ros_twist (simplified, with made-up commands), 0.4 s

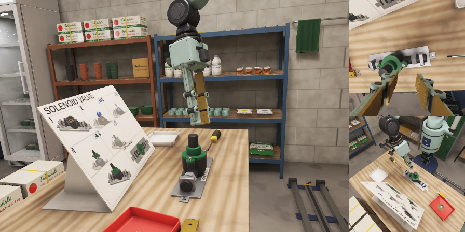R 663 169 165, -17 26 -95, -33 -92 -20, 46. Camera 520 949 362, 27 -93 -23, -96 -27 -6

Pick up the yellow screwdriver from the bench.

twist: {linear: {x: -0.014, y: -0.170, z: -0.015}, angular: {x: 0.54, y: 0.47, z: -0.69}}
gripper: {position: 0.046}
